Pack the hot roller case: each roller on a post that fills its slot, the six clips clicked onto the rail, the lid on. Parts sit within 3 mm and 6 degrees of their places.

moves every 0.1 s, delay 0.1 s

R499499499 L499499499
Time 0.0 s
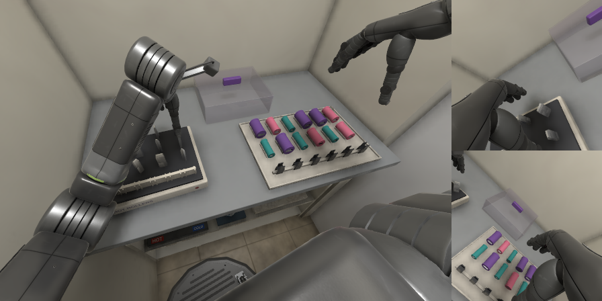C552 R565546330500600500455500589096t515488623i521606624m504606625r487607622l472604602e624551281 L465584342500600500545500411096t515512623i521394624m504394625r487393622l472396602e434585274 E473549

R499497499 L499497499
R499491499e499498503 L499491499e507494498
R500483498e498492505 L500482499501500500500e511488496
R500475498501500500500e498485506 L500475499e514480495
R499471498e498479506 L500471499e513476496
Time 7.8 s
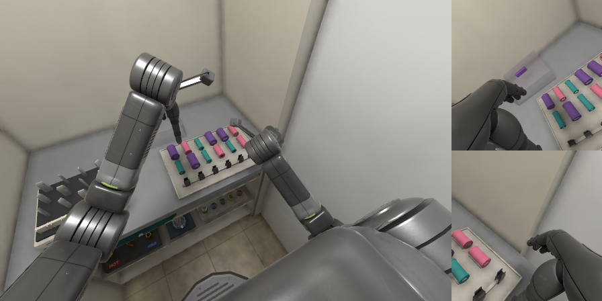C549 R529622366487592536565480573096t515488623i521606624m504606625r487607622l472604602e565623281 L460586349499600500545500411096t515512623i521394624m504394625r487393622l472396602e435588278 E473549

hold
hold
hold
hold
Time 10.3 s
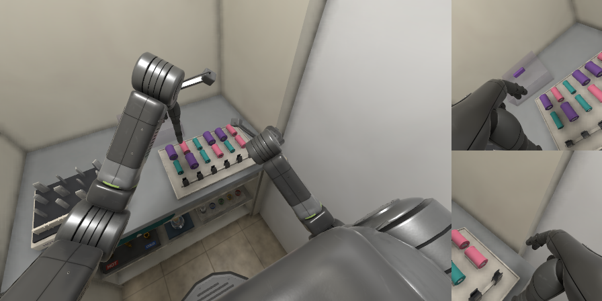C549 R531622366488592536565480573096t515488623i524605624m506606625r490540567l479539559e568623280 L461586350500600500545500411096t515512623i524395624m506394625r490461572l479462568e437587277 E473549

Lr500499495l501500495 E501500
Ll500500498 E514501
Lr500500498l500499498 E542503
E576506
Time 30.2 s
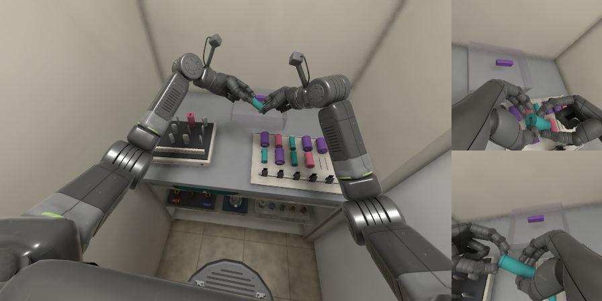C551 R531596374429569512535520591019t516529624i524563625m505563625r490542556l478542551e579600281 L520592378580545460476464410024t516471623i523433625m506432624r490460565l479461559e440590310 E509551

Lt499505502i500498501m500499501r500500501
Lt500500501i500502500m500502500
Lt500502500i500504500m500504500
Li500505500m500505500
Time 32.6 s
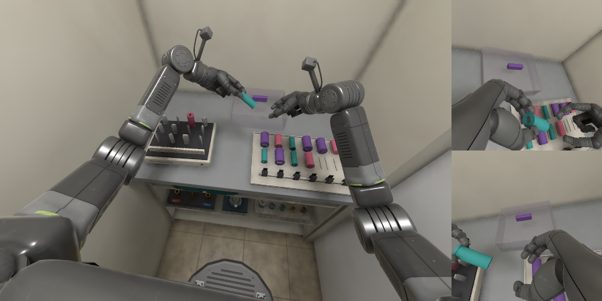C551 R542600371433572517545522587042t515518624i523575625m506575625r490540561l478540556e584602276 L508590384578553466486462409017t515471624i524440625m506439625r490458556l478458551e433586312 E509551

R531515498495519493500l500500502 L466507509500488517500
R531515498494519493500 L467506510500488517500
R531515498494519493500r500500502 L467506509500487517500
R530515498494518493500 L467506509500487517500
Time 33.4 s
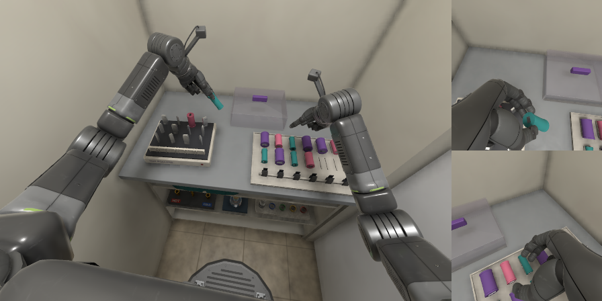C551 R565612371458585531581520555044t515517625i524576625m506576625r490540566l479539559e586603274 L484596392557581487529465411017t515471624i524440625m506439625r490457556l478458551e425580314 E509551

R530515499494519493500e500495505 L468507509500487517500
R530515499494518493500 L468507510500488517500
R531515499495519492500 L468507510500488517500
R531515499495519493500 L468507510500488517500e503487506
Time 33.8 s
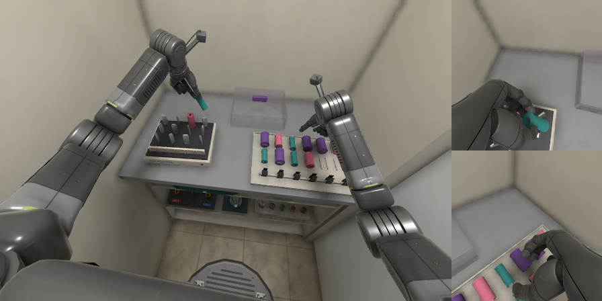C551 R579619371476591533594515529044t515517625i524576625m506576625r490540566l479539559e586601276 L469600396536593495553475419017t515471624i524440625m506439625r490457556l478458551e424575315 E509551

R530515499495519493500 L468507509500487517500
R530515499495518493500 L468507510500487517500
R530515500494518493500 L469508510500488517500
R529517500494518493500 L469510510500488517500
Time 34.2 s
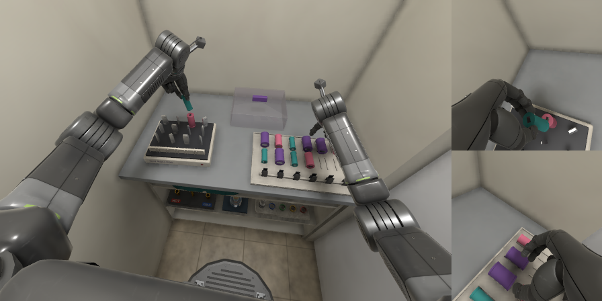C551 R591626371492595531600507505044t515517625i524576625m506576625r490540566l479539559e584599280 L457604401516599499569488429017t515471624i524440625m506439625r490457556l478458551e426572317 E509551

R523522500496514494500 L473517507500491513500
R515527499498509496500 L479524504500494508500
R508520499499505498500 L487519501
R503508498
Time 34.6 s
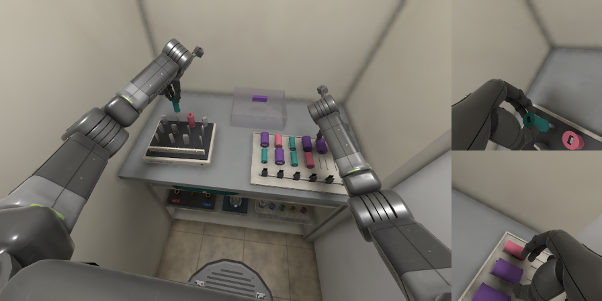C551 R599635371503597526599500488044t515517625i524576625m506576625r490540566l479539559e581597283 L446611404501600500578499437017t515471624i524440625m506439625r490457556l478458551e428572317 E509551

hold
R500499498
L501499499500500501500
hold
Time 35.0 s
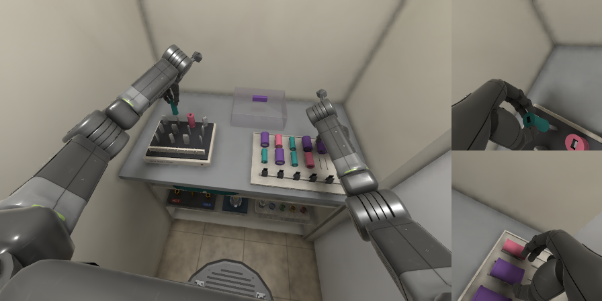C551 R600636371504597526599500487044t515517625i524576625m506576625r490540566l479539559e581597283 L446612404501600500578499437017t515471624i524440625m506439625r490457556l478458551e428573317 E509551

hold
hold
R500511503 L500503498501500499500
R501523506 L500507498502501498500
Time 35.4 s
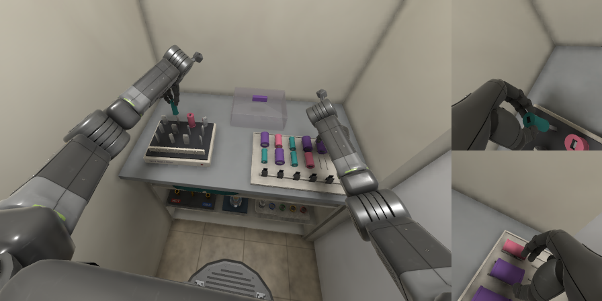C551 R600636371504597526599500487044t515517625i524576625m506576625r490540566l479539559e580597283 L446612404500600500578500437017t515471624i524440625m506439625r490457556l478458551e429573317 E509551

R500529505 L499510498
R500523502 L500508499
R500516499 L500508499
R500510498t500504500i500497500m500498500 L501509499
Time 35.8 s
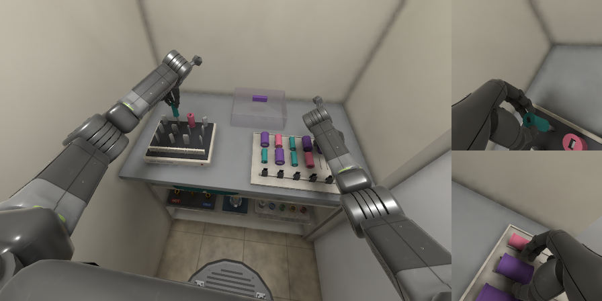C551 R600646373503597525599500487044t515517625i524576625m506576625r490540566l479539559e577597284 L446616404501600501577500436017t515471624i524440625m506439625r490457556l478458551e428575316 E509551

Rt500506500i500495500m500495500 L501515498
Ri500495500 L501520498
R500499499t500505500i499500500m500495500 L500524498
Rt500505500i500501500m500501500 L499524499
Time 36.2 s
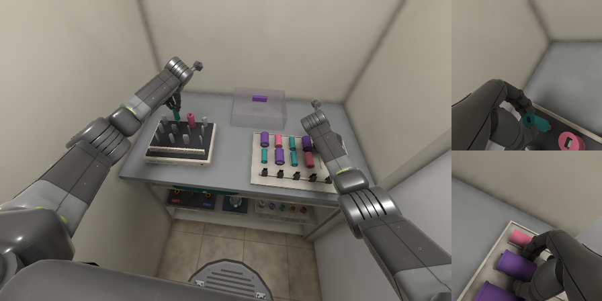C551 R600648373504597526599500487036t515522625i524573626m507573625r490540566l479539559e577597284 L446622404502600501577500436017t515471624i524440625m506439625r490457556l478458551e429578315 E509551

Rt500506498i499496499m500498499 L499518499
Rt501515496i499490498m499492497r500500497l500500498 L500513499t502481494i498509497m499509496
Rt502522493i499486497m499486496 L501505498t501494499i499503499m500503499
R500496499t502524493i499486497r500500497l501500497 Lt500501500i500499500m500499500
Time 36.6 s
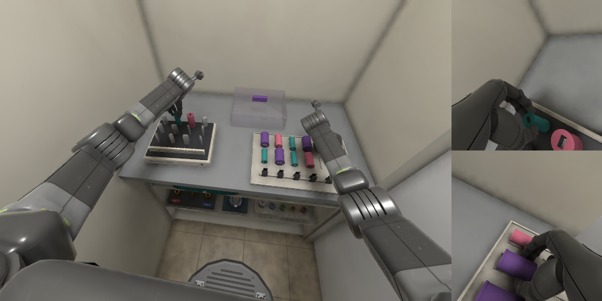C551 R600648373503597526599500487033t515524624i524573625m506573625r490540565l479539559e577597284 L446629404502600501577500436017t515472624i524440625m506439625r490457556l478458551e430580315 E509551

R499483499r500500497 L501499497t500501500i500499500m500499500
R497469499501499499500t502525492l501501498e510497499 L502496497
R487459498504495497500r500500497l501501498e511502494 L504483496499500499500e496492503
R475458496506491494500r500500497l500500498 L506469495499501497500t500503500i500497500m500497500
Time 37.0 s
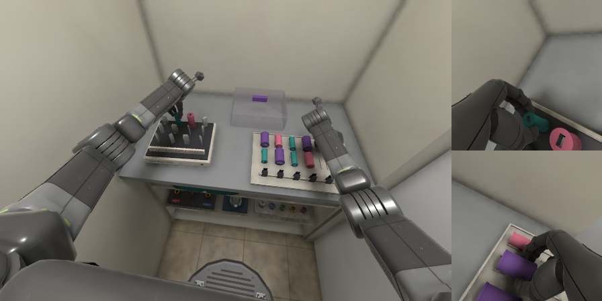C551 R599641373504596526599499487032t515524624i524571625m506571625r490540561l479540556e580597283 L446629403501600501577500436021t515473624i524437626m506437626r490457556l478458551e429579315 E509551

R464461494508488492500m500488496l500500498 L515460492498503491500t500509500i500489499m500489499r500501502l500501501
R460464493510487490500r500501497l500500498 L524463487495506485500t500512500i500484498m500484498r500502506l500502505
R457467493511486489500 L531466485494507481500t500508500i500487499r500502504l500501504
R457467494511486489500l500501498 L532469485493508480500i500495500m500495500r500501507l501501506
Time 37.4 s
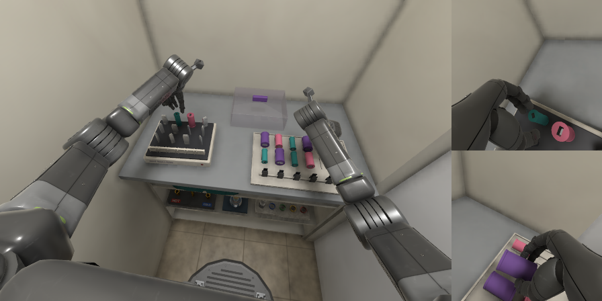C551 R586627372509592538599489502032t515525624i524572625m506571625r490540558l479540553e581602278 L453616400514599497573487433043t515482624i524424625m506424625r490458559l478460553e426576316 E509551

R456467496511485489500e500505495 L532470486493508480500m500501501r500501505
R457468495511486490500r500501499e501502497 L532470486493507480500i500502501r500501505l501501504
R457467495511486490500 L532470486494507480500r500500502l500500502
R457467494511486490500 L533470485494507480500r500500501
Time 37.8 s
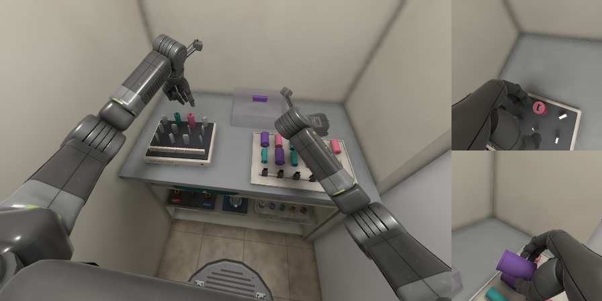C551 R570615371514584553595474517032t515525624i524572625m506571625r490541557l478541551e581603277 L466605395538591486560464429047t515484624i524422625m506422625r490460565l479461559e427574316 E509551

R457467495510485489500t503524493r499501499l500501499 L533471485494508480500
R458468495511485489500 L533471485494508480500
R458467495511485489500e498496506 L532472486494508480500
R458467494511486490500e498494507 L533472486493507480500
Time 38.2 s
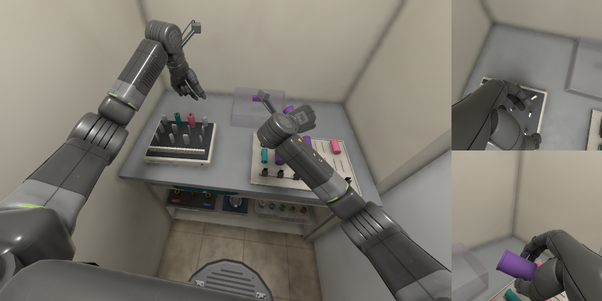C551 R554602370514574566585458530032t515524624i524571625m506571625r490542556l478542551e579603278 L479594390558577475541445427046t515484624i524423626m506422625r490460566l478461559e430573317 E509551

R458467495511486489500e497493509 L534472485493507480500
R458468495511486489500e496493509 L534472485493507480500
R458468495511485489500 L533472485494508480500
R458467494511485490500 L534472485494508480500
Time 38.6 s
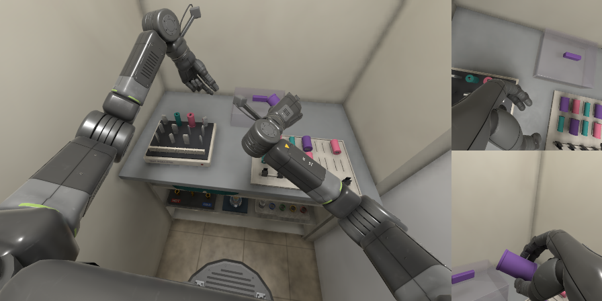C551 R538590369510562578572441537032t515524624i524571625m506571625r490542556l478542551e578600281 L492583384573557463518431430046t515484624i524423626m506422625r490460566l478461559e435573318 E509551

R459467495511485490500 L534472485494508480500
R462469495510486490500e496489511 L533474486494507482500
R474479497507491493500e498490508 L522482491496504488500
R488490497 L510491495498502494500
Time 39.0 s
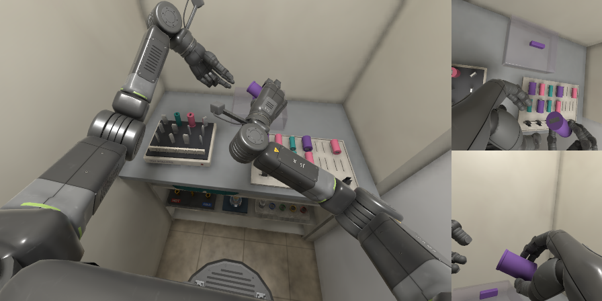C551 R523578368503550586556428541032t515524624i524571625m507571625r490542556l478542551e576597285 L505572379580535451494424435046t515484624i524423626m506422625r490460566l478461559e441572319 E509551

hold
hold
R501499499
hold
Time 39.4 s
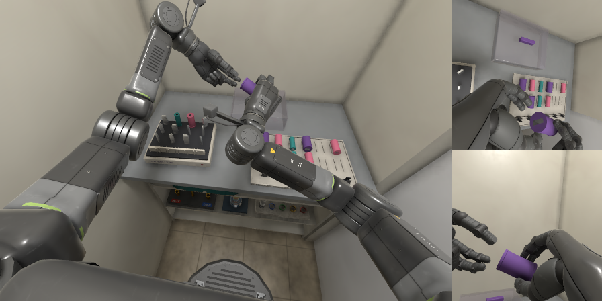C551 R521577367502549587554426540032t515524624i524571625m507571625r490542556l478542551e576597285 L506572378581532450491424436046t515484624i524423626m506422625r490460566l478461559e441573319 E509551

hold
R502498499
hold
hold
hold
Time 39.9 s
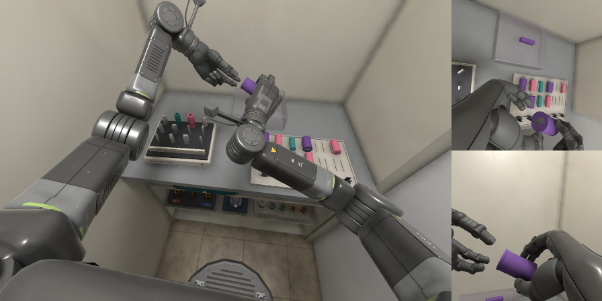C551 R521577368502549587554426540032t515524624i524571625m507571625r490542556l478542551e576597285 L506572378581532450491424436046t515484624i524423626m506422625r490460566l478461559e441573319 E509551

L511501495499500501500t500498500i500501500m500502500e498497501
L520504491498501501500t500495500i500503500e501498501
L523506489498501501500t500498500i500502500m500502500e503500500
L517504490t500494499i499504499m500503499
L509502493t500501500i499500500m500501500
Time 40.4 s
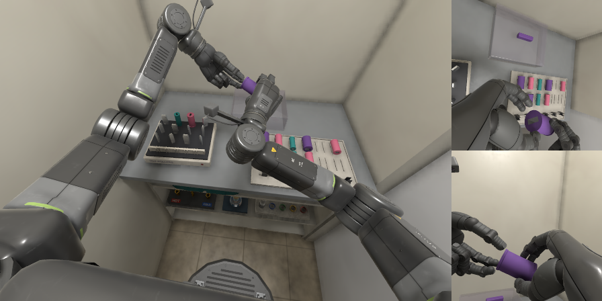C551 R521577368502549587554426540032t515524624i524571625m507571625r490542556l478542551e576597285 L512573376580532449491423437041t515481624i524425626m506424625r490460566l478461559e442573319 E509551

Li500499500
hold
Lt500498500i501503500m500502500
Lt500496500i500505500m500505500
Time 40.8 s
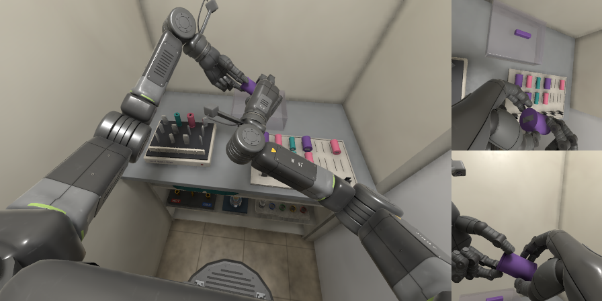C551 R521577368502549587554426540032t515524624i524571625m507571625r490542556l478542551e576597285 L513574375580532449491423437041t515481624i524425625m506425625r490460566l478461559e442574319 E509551

Li500505500m500505500
Lt500496500i500505500m500505500
Lt500501500i500505500m500502500
Lt500495499i500502499m500502499
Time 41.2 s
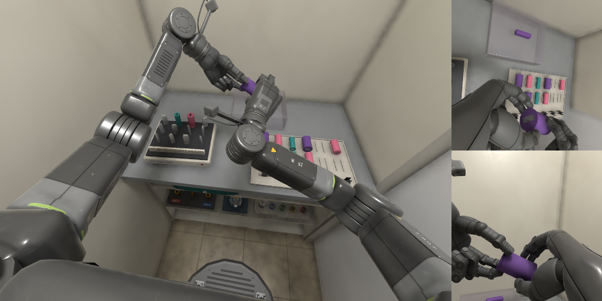C551 R521577368502549587554426540032t515524624i524571625m507571625r490542556l478542551e576597285 L513574375580532449491422437034t515479624i524430626m506430626r490460566l478461559e442574319 E509551

Lt501485497i499506499m500506498r500500498l501500498
Lt502477494i498508497m500509496r500500497
Rt503519495i498490498m500491497 Lt501482496i499507498m500507497l501500497
R501499498t501506499i499497499m500497499 Li499509498m500509497r500500497
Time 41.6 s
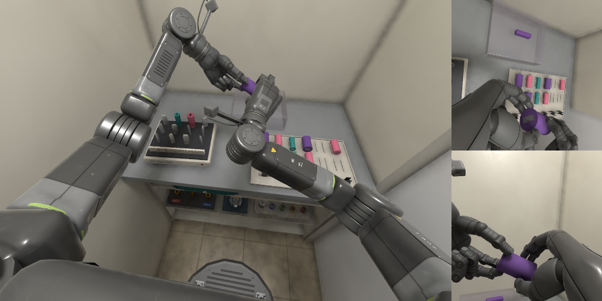C551 R521577368502549587554426540032t515524624i524571625m507571625r490542556l478542551e576597285 L513574375580532449491422437031t515477624i524431625m506431625r490460564l479461558e442574319 E509551

Rt500499500i500501500m500501500 Lt501483496r500500497l501500498
R502500498 Ll500500498
R502500497 L500498499r500500497l500500498
R504499494t499500500i500501500m500501500 L496497502
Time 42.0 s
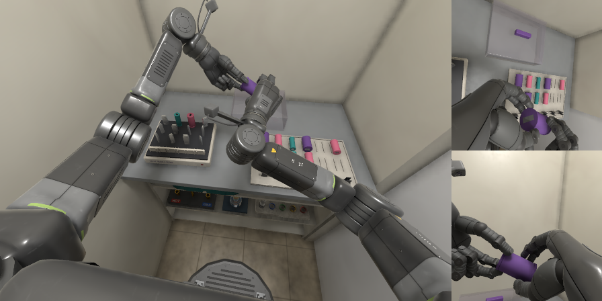C551 R522577367502549587554426540036t516522624i524573625m507573625r490542556l478542551e576597285 L513574375580532449491422437031t515477624i524431625m507431625r490460561l479461555e442574319 E509551

R507499491t499496500i500504500m500504500 L491495505r500499497l500499498
R511500487t499490500i500509500m500509500r500500503l500498504 L484492509
R516503486499500501500t500497500i500501500m500502500r500499504l500499503 L480491511501500501500
R528511491496505504500i500497500m500497500r500499503l501498503 L478497512504501506500r500499498l500499498
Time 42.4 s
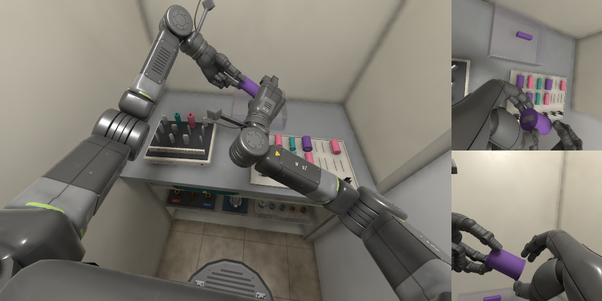C551 R524577364502549587554426540047t515516625i524579625m507579625r490542557l478541552e580598282 L509572377580532449491422437031t515477624i524431625m507431625r490459558l479460553e440570320 E509551

R541521498492511508500t500504500r500499505l501499504e514507488 L479507511508502511500
R549527503490514511500r500499505l500500503e512506489 L481514510511503514500
R552529505489515511500t500501500l500500503e511506489 L482515510513503515500r499498499
R551528505489515511500r500499503e509506489 L482515510513503515500
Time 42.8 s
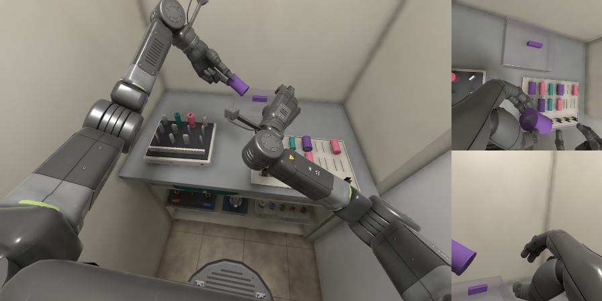C551 R539586364507558581567437539040t515519625i524574625m507574625r490541563l478540557e585601277 L501576382573547451499429430031t515477624i524431625m507431625r490458556l478459551e438567321 E509551

R550528504489516511500r500500502l501500502e507505491 L482514509512503515500
R551529504488516512500e507503492 L481515509512503515500
R551528504488515511500e507502493 L482515509512503515500
R551528505489515511500l500499501e506501494 L481515510513503515500
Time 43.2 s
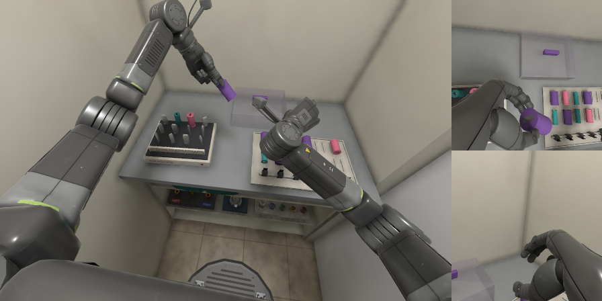C551 R559597365513571570582453533040t515519625i524574625m507574625r490540566l479540559e588602274 L493582386560568458509442419031t515477624i524431625m507431625r490457556l478459551e435566320 E509551

R551528505489515511500e505500497 L482516509512503515500
R552529505489516512500e505498499 L482515509513503515500
R551528505489515511500 L482516508512502515500
R551528505489515511500l501500500 L483516509512503515500
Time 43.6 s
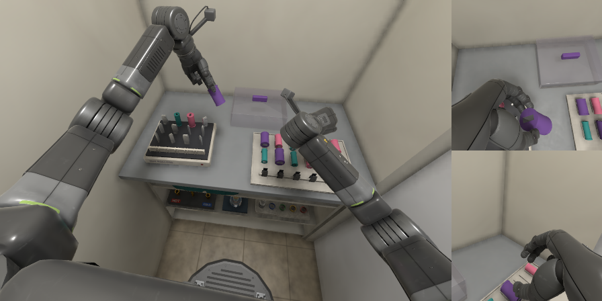C551 R578609367513582556593470521040t515519625i524574625m507574625r490540566l478539559e590602272 L486589391544584468516458411031t515477624i524431625m507431625r490457556l478459551e431567319 E509551

R551528505489515511500 L482516509512503515500
R551528505489515511500 L482516509512503515500
R551528505489515511500 L482516508512503514500
R552528505489515511500e500483517 L482517508512503514500
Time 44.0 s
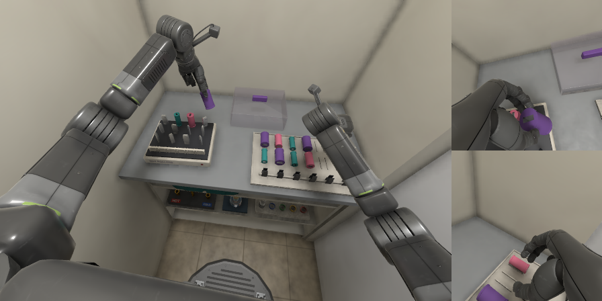C551 R597620369510591541599486506040t515519625i524574625m507574625r490540566l479539559e590600275 L478596395525595480519475405031t515477624i524431625m507431625r490457556l478459551e428570318 E509551

R550529505489515511500e499479520 L481517509512503515500
R539531504491512508500 L482517509513503515500
R525532501494508505500 L483516508512503514500
R511523499 L489510504508502509500
